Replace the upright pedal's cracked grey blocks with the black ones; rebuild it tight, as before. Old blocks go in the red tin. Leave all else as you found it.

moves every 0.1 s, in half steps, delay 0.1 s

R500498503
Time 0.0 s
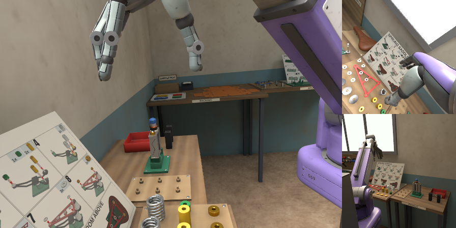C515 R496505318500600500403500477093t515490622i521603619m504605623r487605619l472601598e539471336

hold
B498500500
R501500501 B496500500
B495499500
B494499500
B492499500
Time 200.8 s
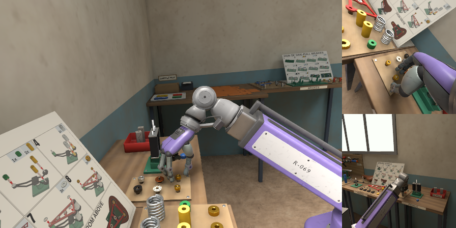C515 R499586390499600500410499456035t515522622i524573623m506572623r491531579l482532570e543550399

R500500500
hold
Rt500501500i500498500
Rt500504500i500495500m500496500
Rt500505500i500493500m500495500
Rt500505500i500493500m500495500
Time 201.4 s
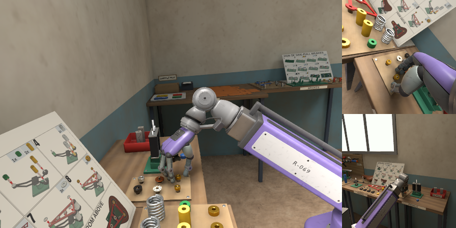C515 R499586390499600500410499456028t515526622i524568623m506569623r491531579l482532570e543550399

Rt500504500i500493499m501495500
Rt500504500i500494499m501495500
Rt500504500i500495499m500495500
Rt500505500i500498500m500495500
Rt499505500i500499500m500495500
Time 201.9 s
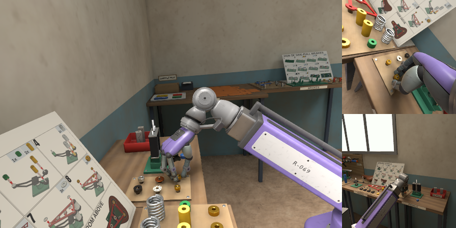C515 R499586390499600500410499456014t516532622i524560622m506562623r491531579l482532570e543550399

Rt499505500i500499500m500495500
Rt500505500i500496499m500495500
Rt500499500i500495499m500499500
Rt500503499i500499500m500498499
Rt501509497i499499500m499495498r500499498l500500499
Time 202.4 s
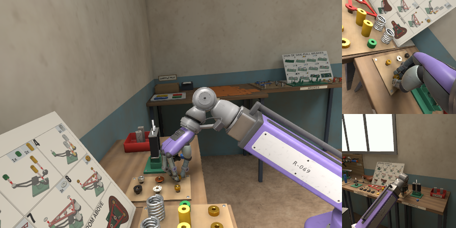C515 R499586390499600500410499456010t515534623i524558622m507558624r491531579l482532570e543550399

Rt501513495i499497499m499493497r500499496l501499496
R500490500t501510496m500495497
R500474500i499496499r500499496l502499496
R500450500t500508497m500494498r500499496l502500496
R501428502i499495499r500499496l501500496
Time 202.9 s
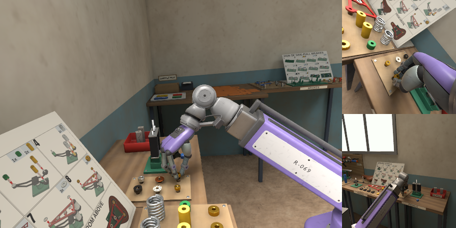C515 R499582390499600500410499456007t516536622i524559622m507558623r492530574l483531564e542546399

R493412508500510500500t500509497r500499496l501499496
R481404521500524500500m499494497r500499496l500499496
R469412533499538498500t500511496i499495499m499493497r500499496l500500496
R460424545499550498500t501512496r500499496
R452438553500556500500r500500496l500501498
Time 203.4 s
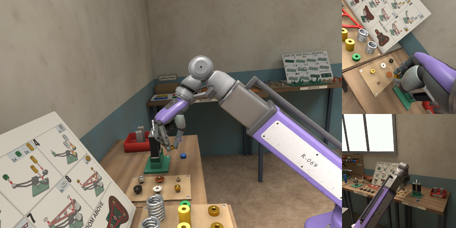C515 R494561395500600499403500477007t515536622i524558622m506557623r492528568l483531558e538528400

R448446562503554501500r500500496
R450458565503542501500
R455472567502524499500
R468492552t500512496r500501497
R482508531t500510496i499496499m500495497
